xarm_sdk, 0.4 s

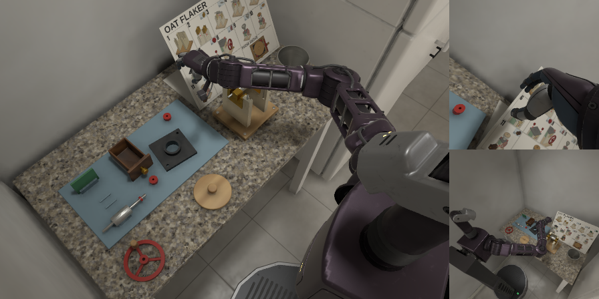R 616 -359 201, 40 -14 -90, 87 -24 43, 44, tips 13 11 105, 20 67 105, 6 68 105, -8 34 56, -18 33 50. Base. Camera 179 218 1001, 24 -44 -87, -88 -48 0
arm.set_servo_cartesian([615.8, -359.2, 201.0, 154.8, 1.4, 73.8])
arm.set_gripper_position(460)
arm.move_thumb(12.6, 11.3, 104.7)
arm.move_index(19.9, 67.5, 105.4)
arm.move_middle(5.7, 67.7, 105.2)
arm.move_ring(-8.3, 34.3, 55.7)
arm.move_little(-17.9, 33.1, 50.2)
base.move(0.0, 0.0, 0.0)

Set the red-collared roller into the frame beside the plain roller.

arm.set_servo_cartesian([666.0, -266.6, 175.2, 160.4, 1.2, 73.8])
arm.set_gripper_position(486)
arm.move_thumb(12.6, 10.1, 104.7)
arm.move_index(20.0, 68.6, 105.4)
arm.move_middle(5.6, 67.9, 105.3)
arm.move_ring(-8.3, 34.2, 55.2)
arm.move_little(-17.6, 32.7, 49.8)
